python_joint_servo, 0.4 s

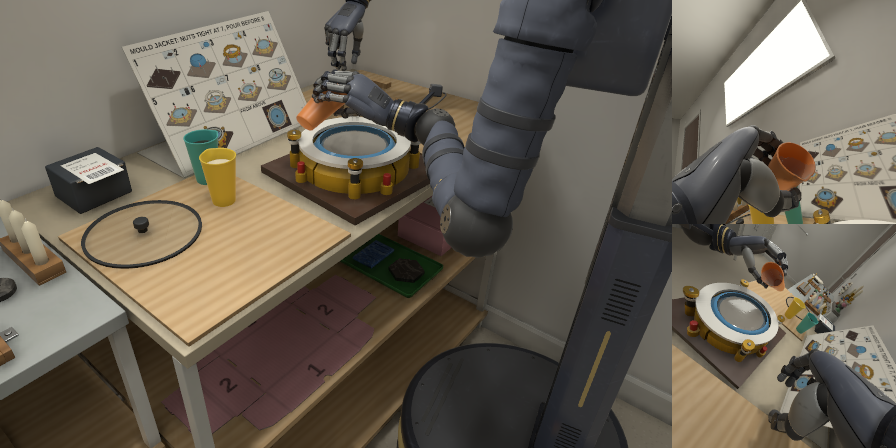R joints 60 42 -59 63 101 -75 -72, 600 -268 973, 0 0 -100, 14 99 0, 40, tips 14 19 124, 24 74 125, 6 75 125, -10 40 66, -21 39 60. L joints 4 14 -59 103 -90 -67 110, 484 22 997, 91 -8 -40, -40 -31 -86, 49, tips 15 -16 124, 21 -81 125, 4 -79 125, -13 -77 122, -28 -76 109. Torso joints 803. Base. Camera -28 913 1396, 41 -72 -56, -87 -49 -1
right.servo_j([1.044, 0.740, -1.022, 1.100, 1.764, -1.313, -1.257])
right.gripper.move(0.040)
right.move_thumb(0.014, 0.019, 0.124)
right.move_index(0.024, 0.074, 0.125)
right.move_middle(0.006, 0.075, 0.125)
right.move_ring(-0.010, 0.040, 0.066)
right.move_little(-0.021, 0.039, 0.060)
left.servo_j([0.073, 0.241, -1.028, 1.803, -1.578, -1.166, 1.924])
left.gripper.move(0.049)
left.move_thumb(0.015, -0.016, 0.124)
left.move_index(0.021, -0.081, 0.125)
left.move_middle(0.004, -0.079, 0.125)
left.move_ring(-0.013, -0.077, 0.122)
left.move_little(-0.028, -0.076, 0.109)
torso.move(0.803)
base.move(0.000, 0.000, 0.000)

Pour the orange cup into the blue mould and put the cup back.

right.servo_j([1.045, 0.740, -1.023, 1.102, 1.763, -1.313, -1.255])
right.gripper.move(0.041)
left.servo_j([0.039, 0.285, -0.975, 1.893, -1.465, -1.175, 2.048])
left.gripper.move(0.034)
left.move_thumb(0.016, -0.030, 0.122)
left.move_index(0.021, -0.072, 0.124)
left.move_middle(0.004, -0.076, 0.124)
left.move_ring(-0.012, -0.075, 0.121)
left.move_little(-0.027, -0.076, 0.109)
